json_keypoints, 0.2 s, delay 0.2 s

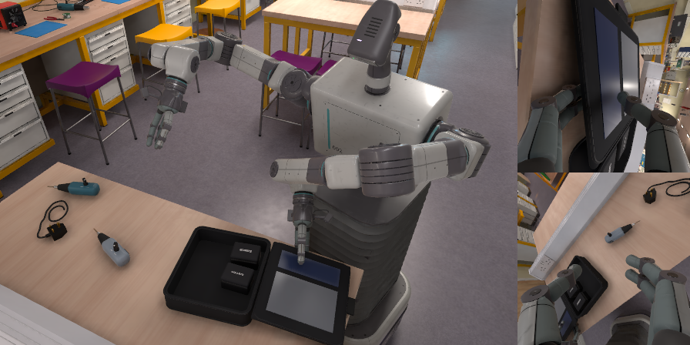R 566 -377 1091, 66 21 -72, -26 -83 -49, 63, tips 0 -41 146, 12 39 147, -12 39 147. L 447 49 853, 64 51 -57, 49 30 82, 38, tips 0 28 146, 12 -27 147, -12 -27 147. Camera 1038 435 1709, -57 -53 -63, -68 73 1
{"right": {"points": [486.5, -402.4, 1177.3, 576.9, -342.5, 1111.3, 555.2, -411.6, 1070.9], "thumb": [0.0, -40.7, 145.5], "index": [11.5, 39.4, 146.8], "middle": [-11.5, 39.4, 146.7]}, "left": {"points": [369.8, -12.6, 922.2, 461.0, 57.4, 877.0, 432.3, 39.6, 829.3], "thumb": [0.0, 28.4, 145.8], "index": [11.5, -27.1, 146.8], "middle": [-11.5, -27.2, 146.7]}}

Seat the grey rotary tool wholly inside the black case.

{"right": {"points": [552.1, -428.9, 1115.9, 643.9, -386.6, 1038.8, 595.4, -440.2, 997.0], "thumb": [0.0, -40.9, 145.5], "index": [11.5, 39.7, 146.8], "middle": [-11.5, 39.7, 146.7]}, "left": {"points": [369.8, -12.8, 921.2, 461.3, 57.5, 876.9, 432.0, 39.5, 828.0], "thumb": [0.0, 28.3, 145.9], "index": [11.5, -27.6, 146.6], "middle": [-11.5, -31.3, 147.2]}}
